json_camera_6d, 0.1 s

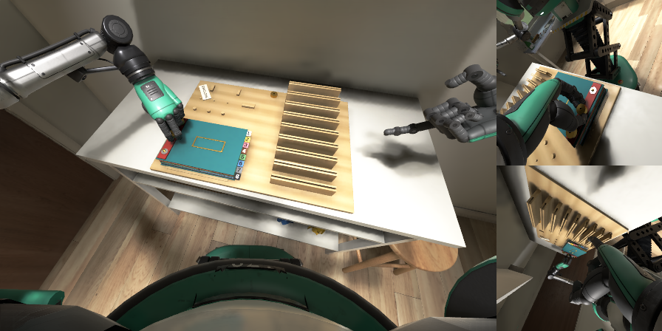R 315 -125 311, -90 -43 -6, -31 52 80, 56, tips 17 21 106, 26 143 97, 6 40 64, -10 38 59, -21 38 54. L -214 -90 490, 0 50 87, -66 -65 38, 17, tips 14 -30 124, 24 -62 125, 6 -63 125, -10 -43 56, -22 -42 51. Base. Head 1 52. Camera 447, 0 -50 -87
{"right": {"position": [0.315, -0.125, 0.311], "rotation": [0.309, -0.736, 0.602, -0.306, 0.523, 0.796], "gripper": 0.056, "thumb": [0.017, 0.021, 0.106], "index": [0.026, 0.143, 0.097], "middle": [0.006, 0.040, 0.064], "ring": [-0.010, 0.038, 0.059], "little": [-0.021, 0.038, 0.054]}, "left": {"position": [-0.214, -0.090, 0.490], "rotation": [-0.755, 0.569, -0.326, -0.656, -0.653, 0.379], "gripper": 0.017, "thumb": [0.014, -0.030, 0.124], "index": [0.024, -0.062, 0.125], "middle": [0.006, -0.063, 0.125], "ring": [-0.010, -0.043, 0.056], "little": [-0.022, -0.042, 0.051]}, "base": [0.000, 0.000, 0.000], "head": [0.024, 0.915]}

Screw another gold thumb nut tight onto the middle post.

{"right": {"position": [0.314, -0.125, 0.310], "rotation": [0.311, -0.735, 0.602, -0.304, 0.524, 0.796], "gripper": 0.056, "thumb": [0.017, 0.021, 0.106], "index": [0.026, 0.143, 0.097], "middle": [0.005, 0.040, 0.065], "ring": [-0.010, 0.038, 0.060], "little": [-0.020, 0.037, 0.054]}, "left": {"position": [-0.216, -0.090, 0.491], "rotation": [-0.763, 0.558, -0.326, -0.646, -0.662, 0.380], "gripper": 0.002, "thumb": [0.016, -0.040, 0.121], "index": [0.023, -0.056, 0.124], "middle": [0.006, -0.056, 0.123], "ring": [-0.010, -0.043, 0.056], "little": [-0.022, -0.042, 0.051]}, "base": [0.000, 0.000, 0.000], "head": [0.025, 0.914]}
